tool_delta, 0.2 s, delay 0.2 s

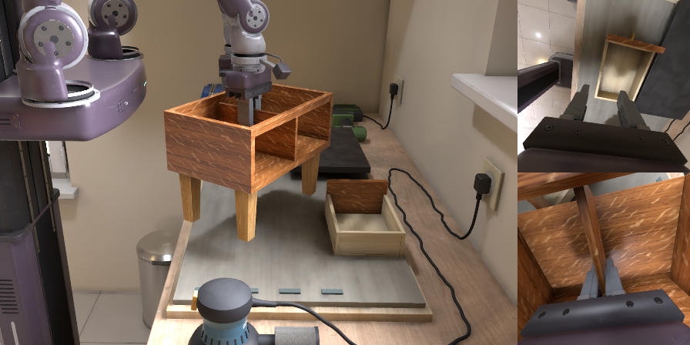R -16 337 1026, 1 100 -1, -56 0 -83, 12. L -54 379 1391, 1 100 0, 100 -1 2, 52. Base. Camera 589, 0 39 92, 100 -1 0

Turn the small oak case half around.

R476517474500500548488 L500499500500500500500 B500500500
